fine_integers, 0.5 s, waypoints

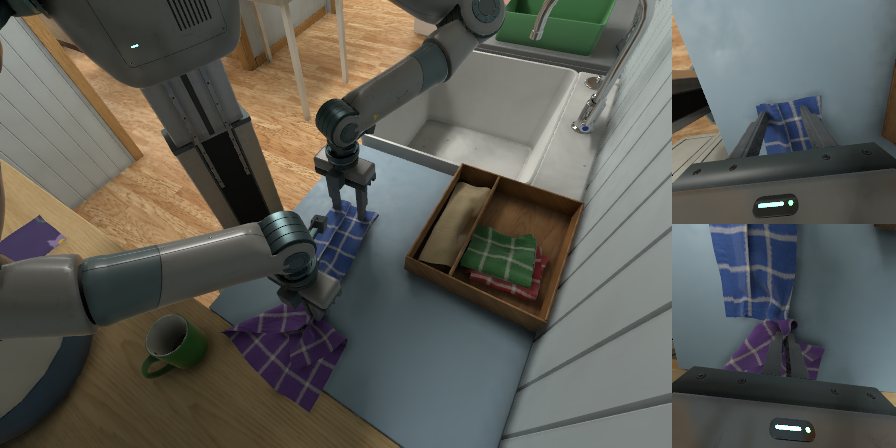R 528 -29 25, 0 1 -100, 92 39 0, 8. L 349 179 15, 0 0 -100, 92 40 0, 61. Base. Camera 802 -78 669, -54 25 -81, 55 83 -11
52839,-2856,2547,-17356,-26140,-106,809,34872,17932,1503,17245,26238,-13,6118,0,0,0

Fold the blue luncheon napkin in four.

52833,-2845,2558,-17361,-26138,-117,0,34960,18182,4412,16064,26992,-37,6119,0,-1,1
